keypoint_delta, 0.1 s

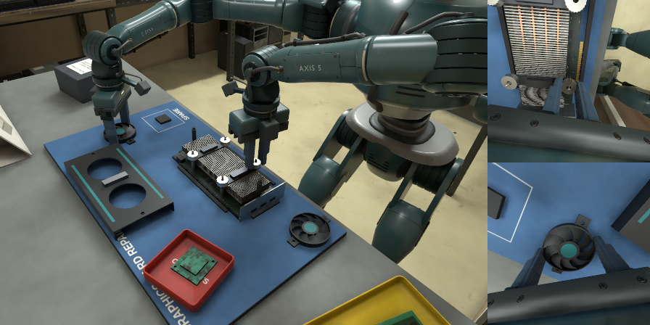R -280 518 750, 1 100 0, -8 0 -100, 76. L 49 474 598, 0 100 0, 86 0 52, 21. Base. Camera 544, 3 63 78, 100 -5 0

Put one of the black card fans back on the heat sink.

R500496500499500490501500510 L500503500484500486516500515
